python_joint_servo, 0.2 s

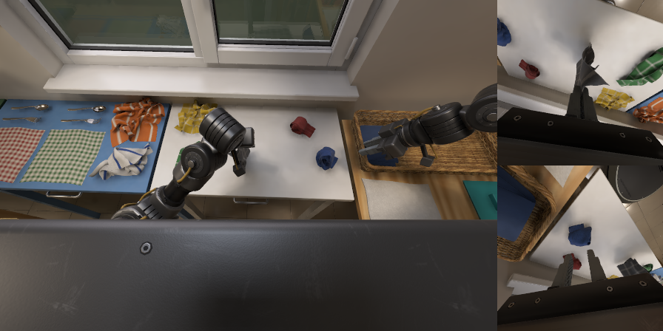R joints 77 73 -98 116 -49 -7 74, 445 -378 979, 24 33 -91, -80 60 0, 28. L joints 20 2 -46 123 4 -114 44, 445 31 1008, 43 -11 -90, 1 99 -11, 3. Torso joints 864. Base. Head 0 64. Camera 112 0 1539, 43 0 -90, 0 -100 0
right.servo_j([1.343, 1.272, -1.718, 2.025, -0.858, -0.115, 1.297])
right.gripper.move(0.028)
left.servo_j([0.342, 0.036, -0.798, 2.155, 0.070, -1.984, 0.774])
left.gripper.move(0.003)
torso.move(0.864)
base.move(0.000, 0.000, 0.000)
head.move(0.001, 1.121)

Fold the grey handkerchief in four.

right.servo_j([1.343, 1.272, -1.718, 2.026, -0.858, -0.116, 1.298])
left.servo_j([0.312, 0.063, -0.742, 2.192, 0.096, -1.990, 0.715])
left.gripper.move(0.004)
